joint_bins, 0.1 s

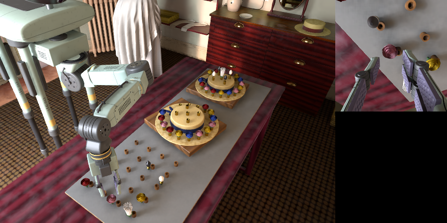R joints -15 106 87 91 -100 -86 -43, 720 -308 908, 14 -9 -99, 54 84 0, 38. Torso joints 601. Base. Camera 1152 -604 1639, -44 64 -63, 82 57 1

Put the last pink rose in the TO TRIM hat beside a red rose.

128 128 128 128 128 128 128 81 128 128 128 128
